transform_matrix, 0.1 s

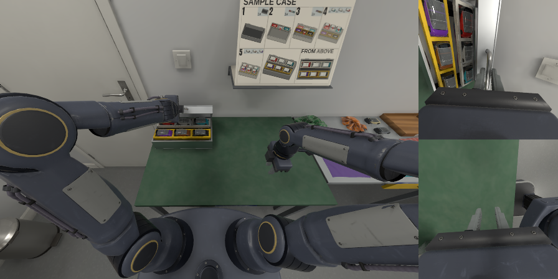R 320 -262 157, 0 0 -100, -100 0 0, 30. L 587 156 260, 80 1 -61, 61 1 80, 14. Base. Head 0 52. Camera 47 0 705, 61 0 -79, 0 -100 0
right matrix: 0.000 -1.000 -0.003 0.320 -1.000 0.000 -0.001 -0.262 0.001 0.003 -1.000 0.157; gripper: 0.030
left matrix: -0.008 0.605 0.796 0.587 1.000 0.006 0.006 0.156 -0.001 0.796 -0.605 0.260; gripper: 0.014
base: 0.000 0.000 0.000
head: 0.001 0.909

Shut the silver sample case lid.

right matrix: 0.000 -1.000 -0.003 0.319 -1.000 0.000 -0.001 -0.262 0.001 0.003 -1.000 0.157
left matrix: -0.008 0.609 0.793 0.566 1.000 0.007 0.005 0.155 -0.003 0.793 -0.609 0.244
